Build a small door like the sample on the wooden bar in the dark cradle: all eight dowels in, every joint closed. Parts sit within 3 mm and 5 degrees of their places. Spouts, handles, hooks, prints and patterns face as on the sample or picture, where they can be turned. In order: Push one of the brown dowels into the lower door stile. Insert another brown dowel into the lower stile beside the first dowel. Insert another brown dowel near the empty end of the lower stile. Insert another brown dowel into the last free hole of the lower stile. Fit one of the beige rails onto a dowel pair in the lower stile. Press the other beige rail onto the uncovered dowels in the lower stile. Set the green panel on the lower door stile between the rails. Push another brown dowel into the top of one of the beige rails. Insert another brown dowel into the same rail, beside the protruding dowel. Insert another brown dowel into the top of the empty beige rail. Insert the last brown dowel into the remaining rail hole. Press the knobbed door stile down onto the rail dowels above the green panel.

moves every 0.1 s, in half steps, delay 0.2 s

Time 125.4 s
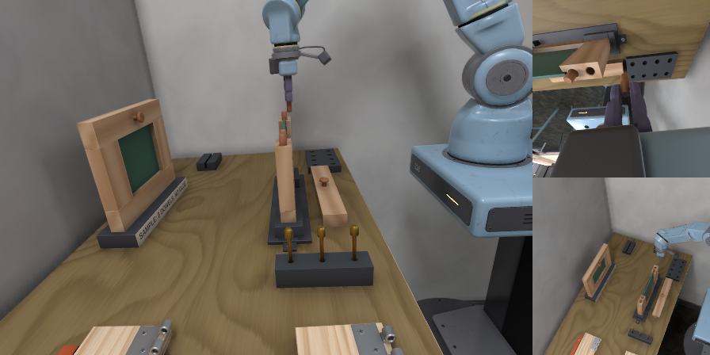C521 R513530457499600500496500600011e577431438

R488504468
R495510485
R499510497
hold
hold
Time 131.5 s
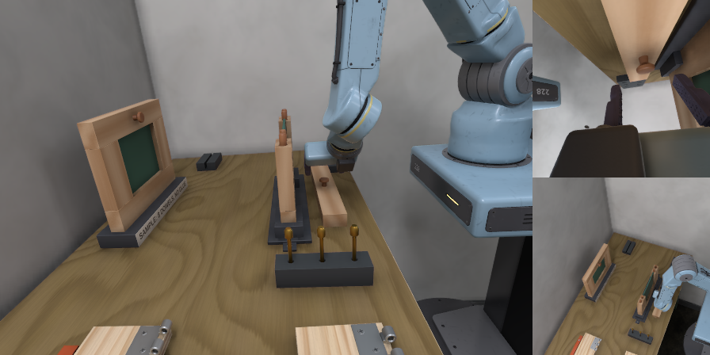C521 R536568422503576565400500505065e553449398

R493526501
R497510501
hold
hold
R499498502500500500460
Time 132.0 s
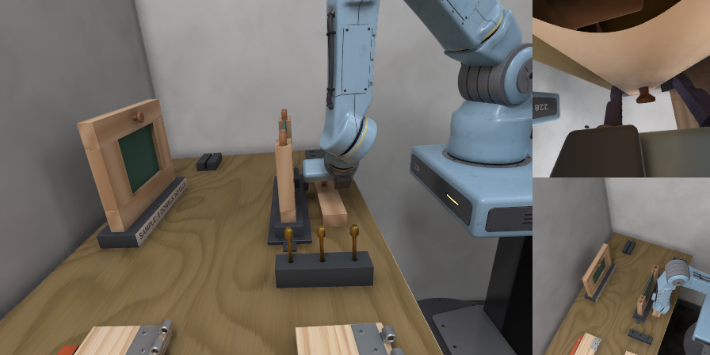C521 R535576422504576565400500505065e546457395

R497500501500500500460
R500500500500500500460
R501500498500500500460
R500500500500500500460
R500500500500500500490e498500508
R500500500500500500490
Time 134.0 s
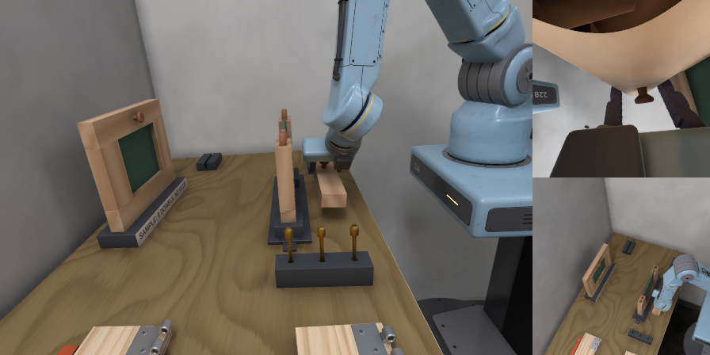C521 R534563422497575566401491506046e556446397

R487428499512504553500
R487428499511502554500
R483428497509502553500
R483428497507502552500
R480430495507500552500
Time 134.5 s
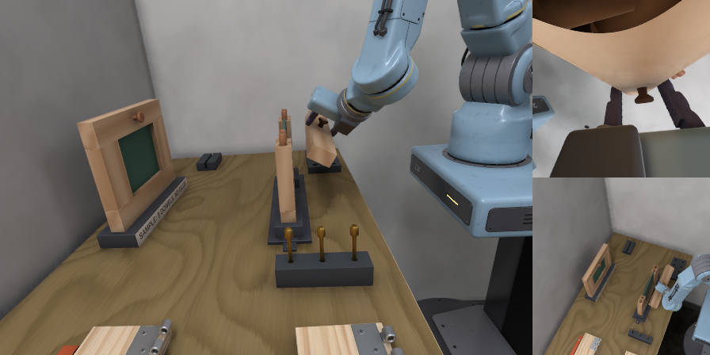C521 R531542422467560573416446507046e574435395

R474430492507498552500
R466434490504496553500
R461440487504496553500
R459454488505496549500
R458476485504494541500
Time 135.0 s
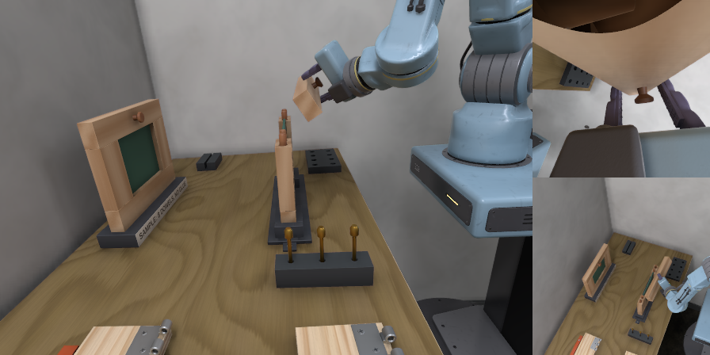C521 R526524420445537575447415504046e584430395

R463508488503494539500
R471536490502494538500
R482552495502494529500
R492554498501496519500
R498540499500498509500
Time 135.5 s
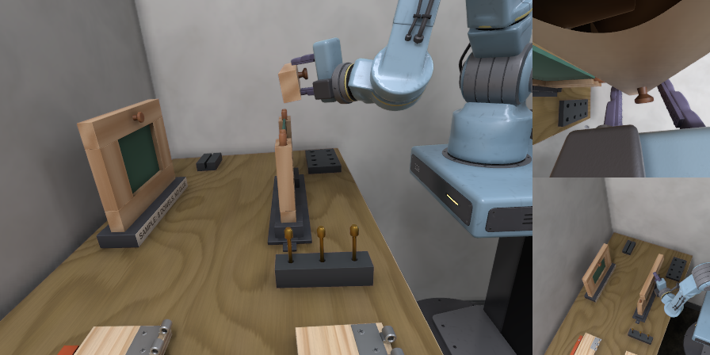C521 R515520417431507572491400500046e574439385

R498524499500500504500
hold
R500502500
hold
hold
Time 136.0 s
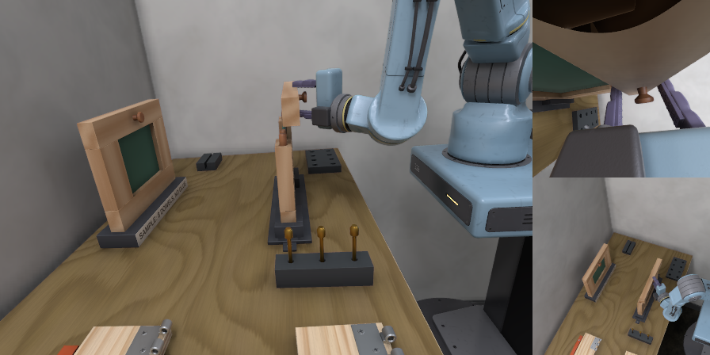C521 R514529416429500571500400500046e564449377

hold
R493502501
R486504501
R481510501
R483514502
R487516502
R496516502
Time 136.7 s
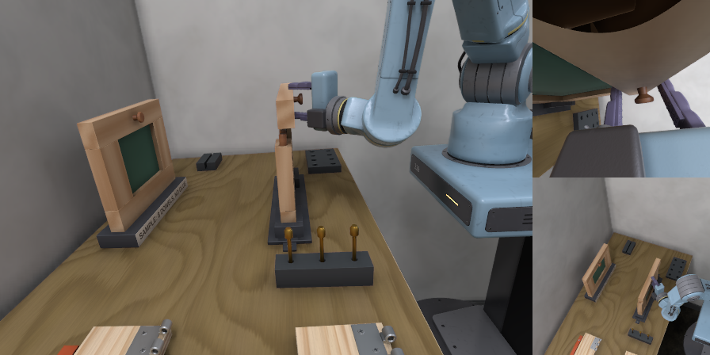C521 R511530417429500571500400500046e563450377

R500516500
R501514498501500498500
R501514498
R500518500500500496500
hold
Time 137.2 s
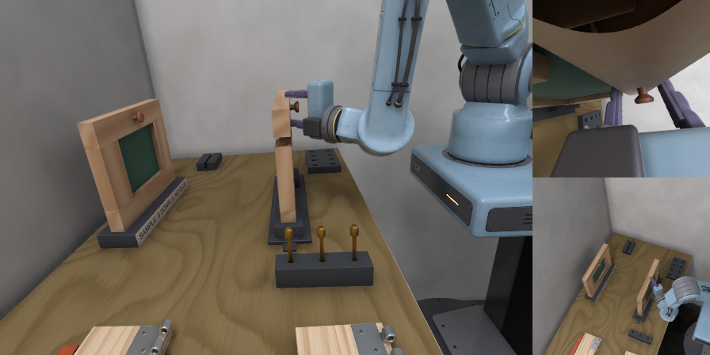C521 R509534417429499571501400500046e559454375

R499510497
hold
hold
R500512496
R500518496507498492500
R500522496
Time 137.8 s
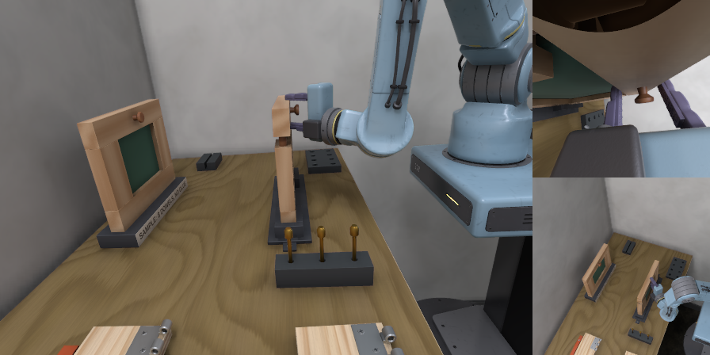C521 R509535417430501571501400502046e559455376

R499526495503498490500
R497526494501500489500
hold
hold
hold
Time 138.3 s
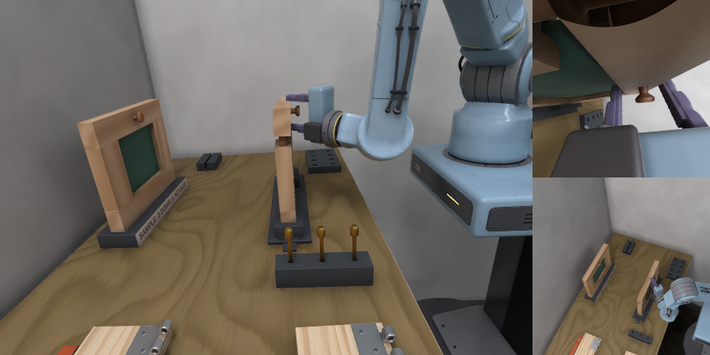C521 R510536418430499571502400500048e557457374

hold
hold
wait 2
R499508497499500495490
R499506497
R499500497
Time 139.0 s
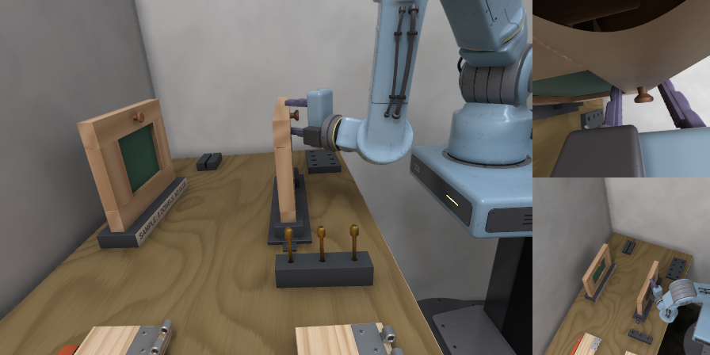C521 R509538417430500571499400499046e557458374

R501494498498498496518
R501492498
hold
hold
hold
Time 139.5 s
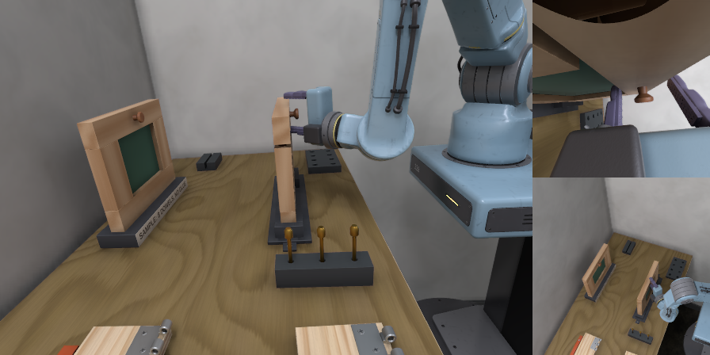C521 R510537417429502570497400500064e558456375

hold
R505500491
R511502481
R517498466
R521492459
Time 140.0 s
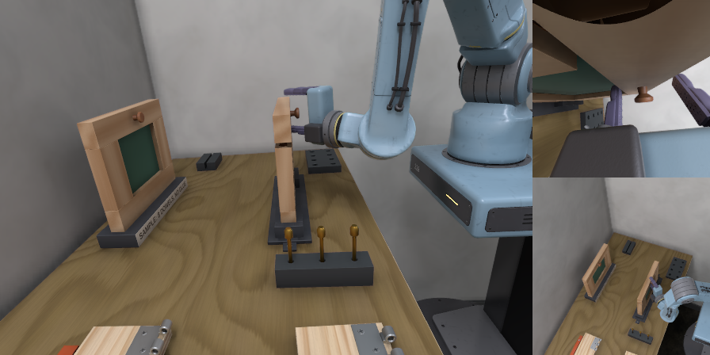C521 R510537416429503571497400500064e559455375

R520470465500502496500
R512446479498502487500
R505434491498500476500
R500434500498500467500
R491438511497502464500
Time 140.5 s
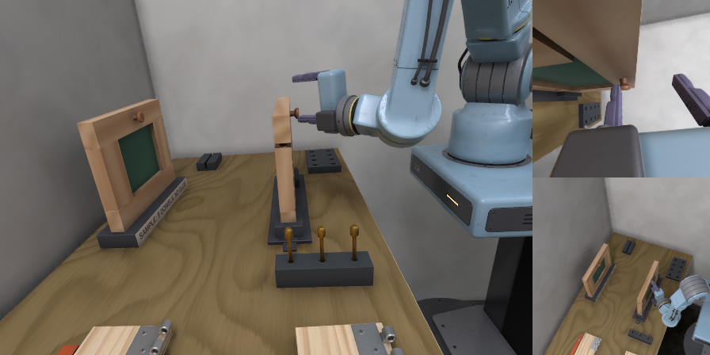C521 R515529408430508571490401501064e568448375

R481450521496500463500
R469476535495498468500
R463498541497498473500
R471520532498500483500
R485528519499500493500
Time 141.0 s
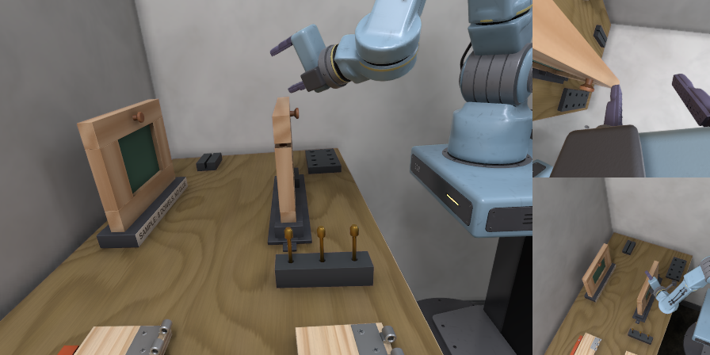C521 R510517413436531570459409503064e581432394

R493528508
R499524502
R500522500
R500520500
R500522500
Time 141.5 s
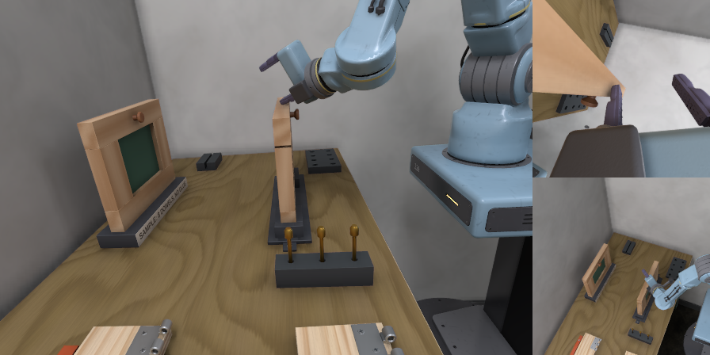C521 R506523417438535570454411503064e576434395

R500528500
R500530500
hold
hold
R500520500
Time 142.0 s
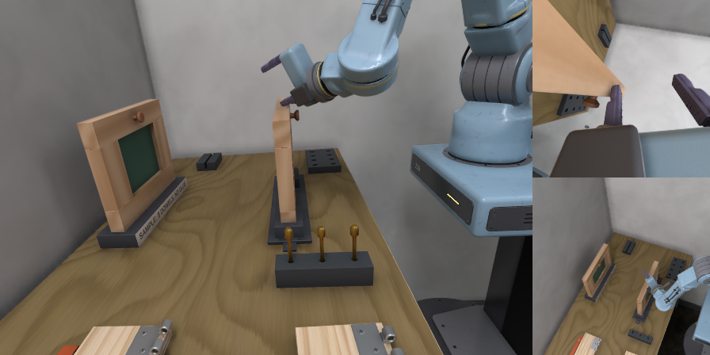C521 R506523417437532571457410502064e574435393

R500508500496500491508
R500482500
R504454500
R519432499
R531428497
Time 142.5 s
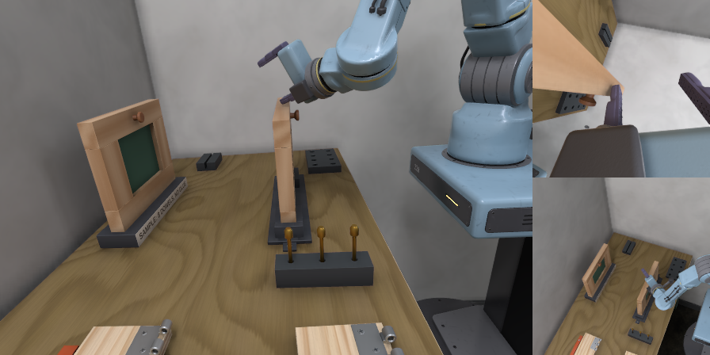C521 R506522417438534570455411503072e576434395

R540440495
R543456497
R533472498
R519486499
R508496498
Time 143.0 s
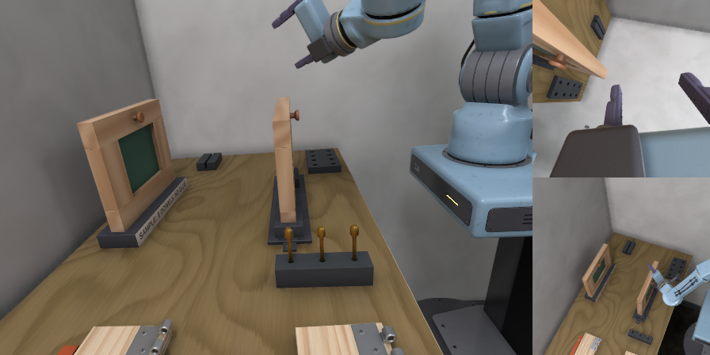C521 R516505416438535570454411504072e593425404

hold
hold
hold
hold
hold
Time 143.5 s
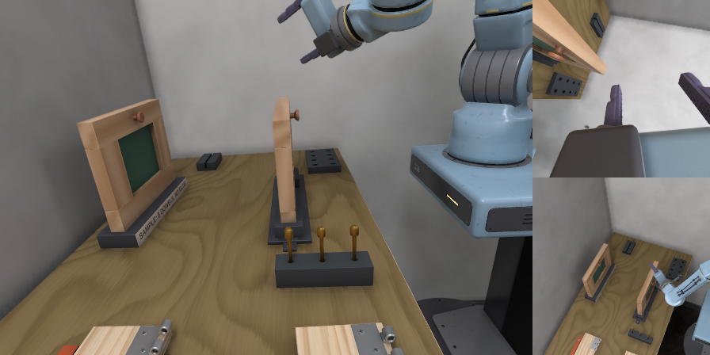C521 R518504416438535570454411504072e596424406

hold
hold
hold
hold
hold
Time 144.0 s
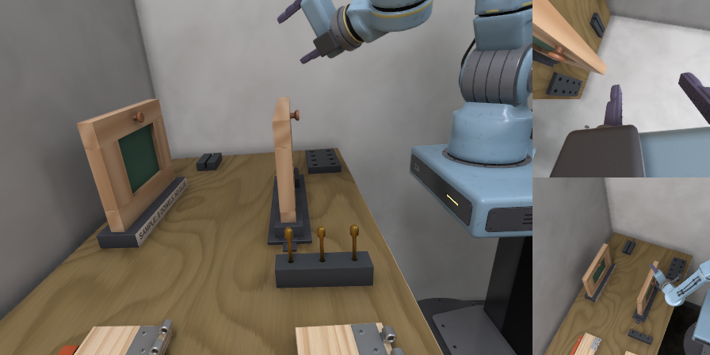C521 R518504416438535570454411504072e596424406

done
